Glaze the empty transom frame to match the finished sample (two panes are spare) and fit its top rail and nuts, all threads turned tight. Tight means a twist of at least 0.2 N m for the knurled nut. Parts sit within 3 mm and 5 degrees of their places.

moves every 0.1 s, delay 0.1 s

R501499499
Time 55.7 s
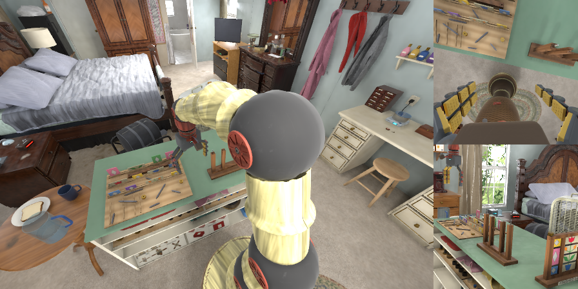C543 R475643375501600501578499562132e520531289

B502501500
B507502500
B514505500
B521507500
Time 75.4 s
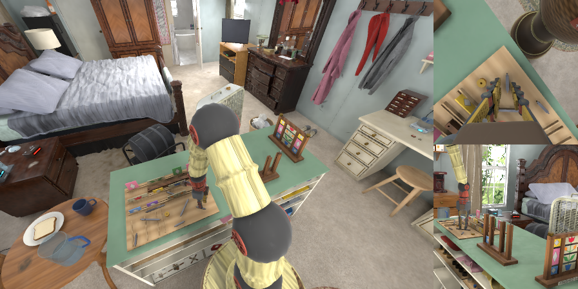C543 R481720363501600500477501403024e502555323

hold
hold
hold
hold
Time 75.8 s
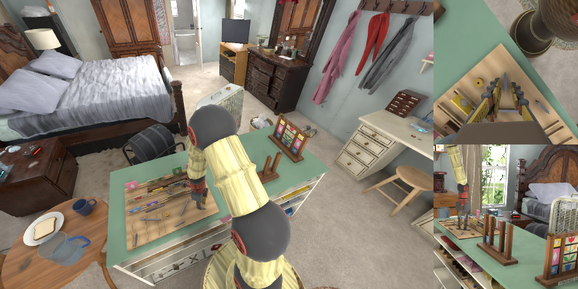C543 R479721362500600501477501403024e501556324

hold
R501499501
hold
R502499501
hold
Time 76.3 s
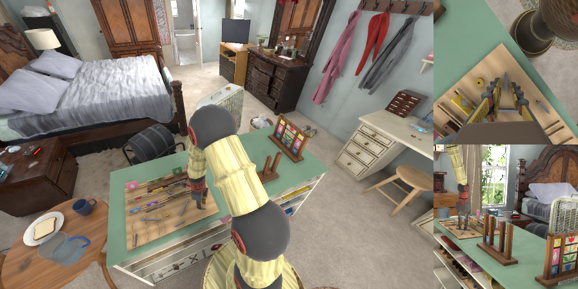C543 R480721363500600501477501403024e501556324

hold
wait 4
R499506499501501501500
R498513498
R499516498500501500500
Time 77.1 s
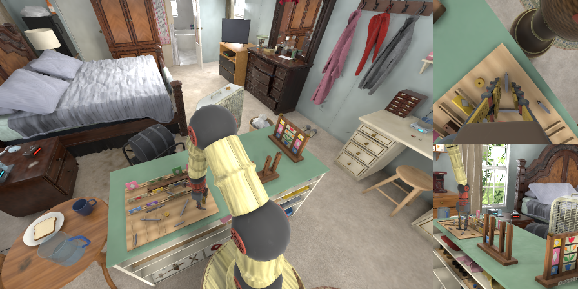C543 R479722363500600501476501403024e500556325

R500514499
R501508499
hold
hold
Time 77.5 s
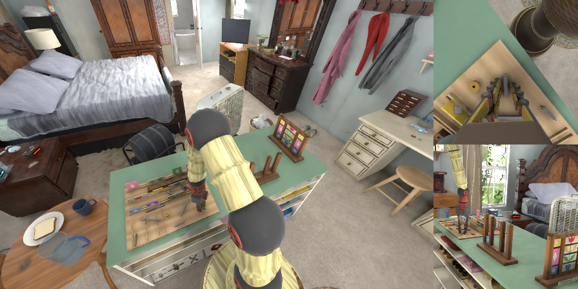C543 R479728362500600501475501403024e498561328

R501499499500500500476
hold
hold
hold
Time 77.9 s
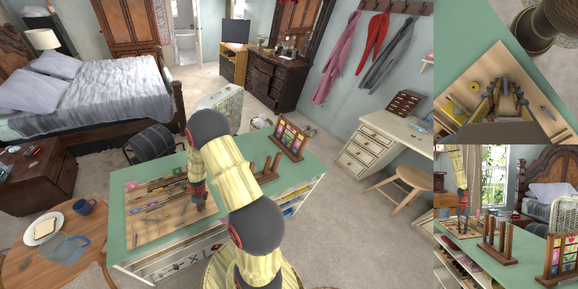C543 R479728362500600501475501403024e498561329

hold
hold
hold
hold
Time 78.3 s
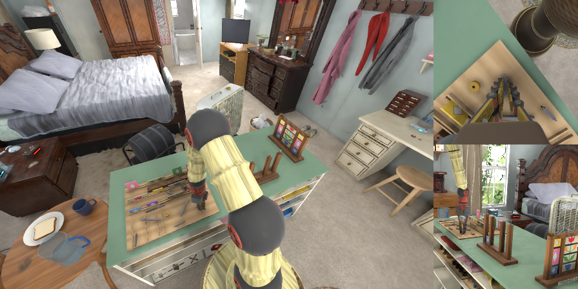C543 R479728362500600501475501403009e498561328

hold
hold
R501493500
R502486500
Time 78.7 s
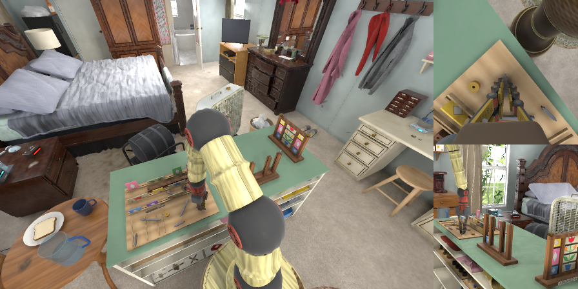C543 R479728362500600501475501403008e498561328

R506477502500499500500
R511471505500497500500
R518463510500495499500
R525459513499493498500
